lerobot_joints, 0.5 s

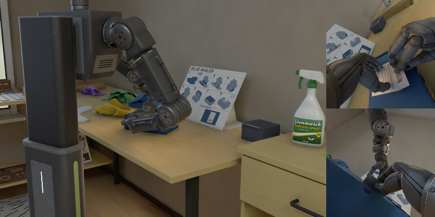R joints 14 31 -76 100 -87 -62 115, 440 -31 89, 85 22 -47, 47 8 88, 0, tips 13 33 104, 18 41 105, 3 42 105, -10 41 101, -23 40 92. L joints 85 21 -121 92 63 -22 27, 489 -25 82, 0 0 -100, -45 89 0, 41, tips 14 -12 104, 18 -66 105, 3 -65 105, -11 -67 102, -23 -68 92. Torso joints 796. Base. Camera -928 -1033 478, 81 55 -21, 56 -83 0
{"right_j1.pos": 14.3, "right_j2.pos": 30.9, "right_j3.pos": -75.9, "right_j4.pos": 99.9, "right_j5.pos": -87.3, "right_j6.pos": -62.3, "right_j7.pos": 115.4, "right_grip.pos": 0, "right_thumb_x.pos": 13.3, "right_thumb_y.pos": 32.5, "right_thumb_z.pos": 104.3, "right_index_x.pos": 18.0, "right_index_y.pos": 41.1, "right_index_z.pos": 105.2, "right_middle_x.pos": 3.1, "right_middle_y.pos": 42.1, "right_middle_z.pos": 105.2, "right_ring_x.pos": -10.2, "right_ring_y.pos": 40.8, "right_ring_z.pos": 101.3, "right_little_x.pos": -23.2, "right_little_y.pos": 40.5, "right_little_z.pos": 91.8, "left_j1.pos": 84.7, "left_j2.pos": 20.7, "left_j3.pos": -120.8, "left_j4.pos": 92.2, "left_j5.pos": 63.2, "left_j6.pos": -22.3, "left_j7.pos": 27.4, "left_grip.pos": 50, "left_thumb_x.pos": 13.5, "left_thumb_y.pos": -12.4, "left_thumb_z.pos": 104.2, "left_index_x.pos": 17.7, "left_index_y.pos": -66.1, "left_index_z.pos": 105.1, "left_middle_x.pos": 2.7, "left_middle_y.pos": -65.2, "left_middle_z.pos": 105.0, "left_ring_x.pos": -10.8, "left_ring_y.pos": -66.7, "left_ring_z.pos": 101.9, "left_little_x.pos": -23.0, "left_little_y.pos": -67.8, "left_little_z.pos": 92.0, "t1.pos": 795.5, "forward.pos": 0.0, "left.pos": 0.0, "turn_left.pos": 0.0}

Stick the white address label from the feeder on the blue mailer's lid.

{"right_j1.pos": 14.0, "right_j2.pos": 31.6, "right_j3.pos": -75.5, "right_j4.pos": 102.4, "right_j5.pos": -86.4, "right_j6.pos": -62.2, "right_j7.pos": 113.5, "right_grip.pos": 0, "right_thumb_x.pos": 12.9, "right_thumb_y.pos": 30.0, "right_thumb_z.pos": 104.1, "right_index_x.pos": 18.8, "right_index_y.pos": 45.6, "right_index_z.pos": 106.0, "right_middle_x.pos": 4.2, "right_middle_y.pos": 45.0, "right_middle_z.pos": 104.6, "right_ring_x.pos": -10.3, "right_ring_y.pos": 42.6, "right_ring_z.pos": 101.2, "right_little_x.pos": -23.8, "right_little_y.pos": 44.6, "right_little_z.pos": 92.1, "left_j1.pos": 83.5, "left_j2.pos": 20.4, "left_j3.pos": -121.1, "left_j4.pos": 91.6, "left_j5.pos": 62.7, "left_j6.pos": -22.2, "left_j7.pos": 27.4, "left_grip.pos": 52, "left_thumb_x.pos": 14.6, "left_thumb_y.pos": -12.2, "left_thumb_z.pos": 104.9, "left_index_x.pos": 17.9, "left_index_y.pos": -65.2, "left_index_z.pos": 105.2, "left_middle_x.pos": 4.7, "left_middle_y.pos": -67.2, "left_middle_z.pos": 106.0, "left_ring_x.pos": -11.0, "left_ring_y.pos": -66.7, "left_ring_z.pos": 102.3, "left_little_x.pos": -23.0, "left_little_y.pos": -68.0, "left_little_z.pos": 91.9, "t1.pos": 795.1, "forward.pos": -0.1, "left.pos": 0.0, "turn_left.pos": 0.0}
